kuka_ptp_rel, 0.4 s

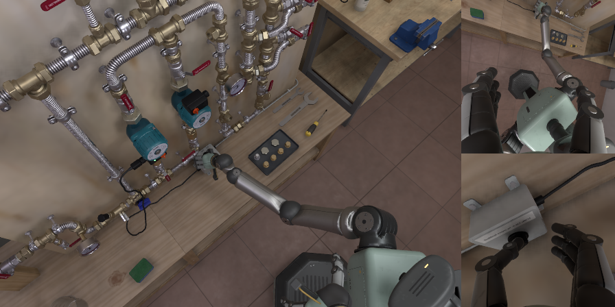R joints 38 11 31 57 17 -53 -79, 714 -608 702, 52 -36 -77, 80 51 31, 47, tips 0 -34 145, 23 30 146, 0 30 146, -23 30 146. L joints 170 12 -135 70 84 90 -1, 332 -28 1416, 8 -43 -90, -60 -74 30, 126, tips 0 76 145, 23 -74 147, 0 -74 147, -23 -74 147. Torso joints 628. Camera 512 15 2203, 4 -40 -91, -100 -8 -1

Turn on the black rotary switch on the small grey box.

R: PTP_REL {A1 -6.30, A2 -4.31, A3 1.73, A4 15.45, A5 1.53, A6 -4.00, A7 -3.27}
R: GRIP(38.0)
R: SET_thumb({thumb_x 0.0, thumb_y -4.4, thumb_z 0.8})
R: SET_index({index_x 0.0, index_y 1.7, index_z -0.1})
R: SET_middle({middle_x 0.0, middle_y 1.8, middle_z 0.4})
R: SET_ring({ring_x 0.0, ring_y 2.8, ring_z -0.1})
L: PTP_REL {A1 0.20, A2 0.01, A3 0.08, A4 0.13, A5 0.01, A6 -0.05, A7 0.10}
